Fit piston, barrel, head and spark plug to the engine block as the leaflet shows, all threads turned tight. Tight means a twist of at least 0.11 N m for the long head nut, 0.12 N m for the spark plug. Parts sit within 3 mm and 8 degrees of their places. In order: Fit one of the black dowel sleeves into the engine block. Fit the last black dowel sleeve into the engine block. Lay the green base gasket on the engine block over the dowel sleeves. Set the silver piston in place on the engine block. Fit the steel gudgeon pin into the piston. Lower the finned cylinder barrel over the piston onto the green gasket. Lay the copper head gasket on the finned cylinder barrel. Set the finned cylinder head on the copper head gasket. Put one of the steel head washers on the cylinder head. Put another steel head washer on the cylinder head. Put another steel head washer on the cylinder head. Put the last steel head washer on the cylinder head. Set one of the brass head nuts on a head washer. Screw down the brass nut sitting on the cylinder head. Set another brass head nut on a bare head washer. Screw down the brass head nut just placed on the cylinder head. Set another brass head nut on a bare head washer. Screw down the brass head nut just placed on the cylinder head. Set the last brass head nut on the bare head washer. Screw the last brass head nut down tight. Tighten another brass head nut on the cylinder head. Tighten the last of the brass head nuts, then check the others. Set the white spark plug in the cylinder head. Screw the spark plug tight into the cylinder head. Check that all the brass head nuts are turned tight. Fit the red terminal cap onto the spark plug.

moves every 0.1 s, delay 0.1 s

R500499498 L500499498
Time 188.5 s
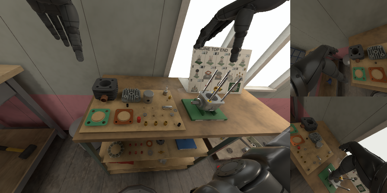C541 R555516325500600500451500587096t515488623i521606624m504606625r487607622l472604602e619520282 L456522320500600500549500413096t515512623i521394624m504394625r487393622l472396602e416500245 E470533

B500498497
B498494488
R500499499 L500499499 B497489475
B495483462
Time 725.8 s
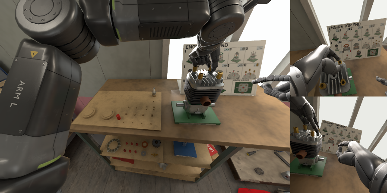C539 R591555306468582547530462587000t533578594i529610621m505540564r490538559l478537555e624519187 L563540339550587505509500400001t515466624i516443625m506456567r490460559l479460554e462500304 E525530

Lm500500497r500499497l500499498
hold
Lt504475490m500500497l500499498
hold
Lm500499498r499499499l500499499
L498498500500502500500
L498498500500505500500
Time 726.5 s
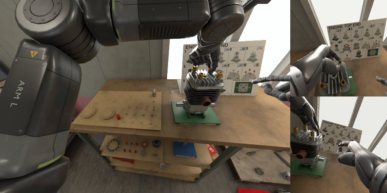C539 R591555306468582547530462587000t533578594i529610621m505540564r490538559l478537555e624519187 L563540339550587505509500400002t515466624i516443625m506455563r490458556l478458551e462500305 E525530

L498498501500510499500
L498498501500515499500
L498498502500518500500
L498497501500518500500e489510509
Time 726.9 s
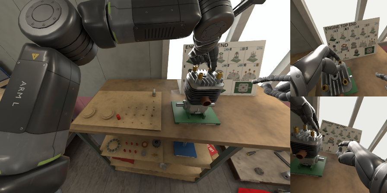C539 R591555306468582547530462587000t533578594i529610621m505540564r490538559l478537555e624519187 L563540340550587498496500400002t516466624i516443625m506455563r490458556l478458551e459502307 E525530

L498497501500515500500
L498497500500511499500
L499497500500507499500
hold
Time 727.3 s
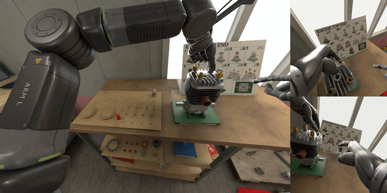C539 R591555306468582547530462587000t533578594i529610621m505540564r490538559l478537555e624519187 L563540340548587488475500403002t518466624i516443624m506455563r490458556l478458551e454507310 E525530

hold
Lt499475490r500499500
hold
L498497499500501500500
L498497499500504500500
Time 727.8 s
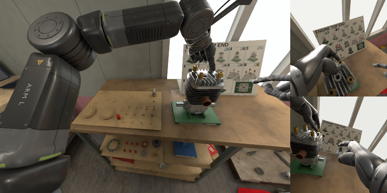C539 R591555306468582547530462587000t533578594i529610621m505540564r490538559l478537555e624519187 L563540340548587487473500404002t518466624i516444624m506455563r490458556l478458551e454507311 E525530

L498498500500506500500
L499498500500507500500t498475489
L499497500500506500500
L499497500500504499500
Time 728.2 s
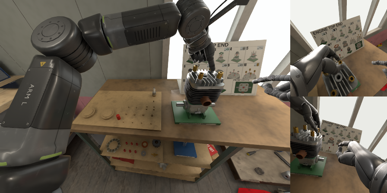C539 R591555306468582547530462587000t533578594i529610621m505540564r490538559l478537555e624519187 L563540340546587483465500406002t518466624i516443624m506455563r490457556l478458551e454509312 E525530

hold
hold
L498498500500504500500t498470487i505526487
L498497500500507500500t499467484i506529484
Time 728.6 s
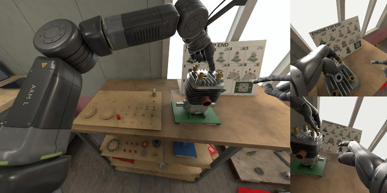C539 R591555306468582547530462587000t533578594i529610621m505540564r490538559l478537555e624519187 L563540340547587483464501407002t518466624i516444624m506455563r490457556l478458551e453509312 E525530

L499498500500509500500t499466483i506530483
L499498500500508500500
Lt503467484
Lt503468484i505527485
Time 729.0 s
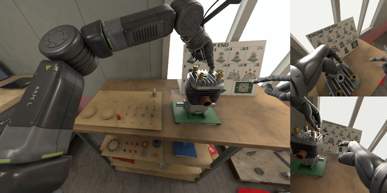C539 R591555306468582547530462587000t533578594i529610621m505540564r490538559l478537555e624519187 L563539340545587478454501411000t517463623i517447623m507454563r490457556l478458551e453512314 E525530

hold
Lt503467483
Li506529484
Li506529483
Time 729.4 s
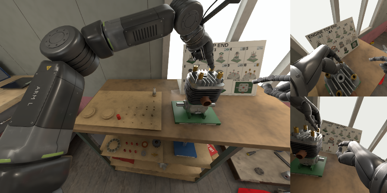C539 R592555306468582547530462587000t533578594i529610621m505540564r490538559l478537555e624519187 L563539340545587478454501411000t517463623i517447624m507455563r490457556l478458551e453512314 E525530

hold
Lt503467483
hold
hold
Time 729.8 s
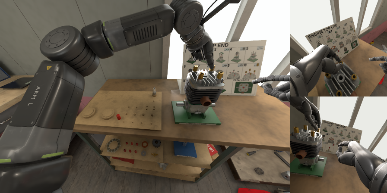C539 R592555306468582547530462587000t533578594i529610621m505540564r490538559l478537555e624519187 L563539340545587478454501411000t516463623i517447624m507454563r490457556l478458551e453512314 E525530

hold
hold
hold
hold
hold
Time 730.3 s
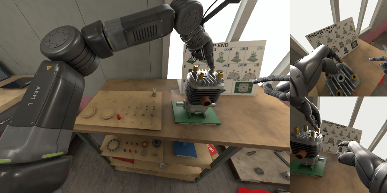C539 R592555306468582547530462587000t533578594i529610621m505540564r490538559l478537555e624519187 L563539340545587478454501411000t516463623i517447624m507454563r490457556l478458551e453512314 E525530

hold
hold
hold
hold
hold
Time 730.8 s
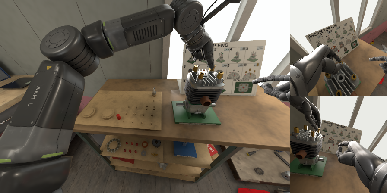C539 R592555306468582547530462587000t533578594i529610621m505540564r490538559l478537555e624519187 L563539340545587478454501411000t516463623i517447624m507454563r490457556l478458551e453512314 E525530

hold
hold
hold
hold
